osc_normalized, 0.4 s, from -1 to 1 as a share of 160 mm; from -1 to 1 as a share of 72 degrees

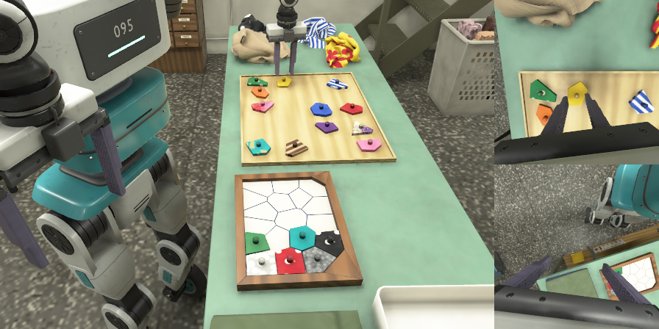R 300 -300 310, 0 0 -100, 0 100 0, 128. L 181 694 61, 0 0 -100, 80 60 0, 42. Base. Camera 662 -503 687, -36 68 -64, 89 46 -2

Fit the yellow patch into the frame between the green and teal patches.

[0.000, 0.000, 0.000, 0.000, 0.000, 0.000, -1.00, 0.002, 0.002, -0.110, 0.006, -0.004, 0.000, 0.54, 0.000, 0.000, 0.000]
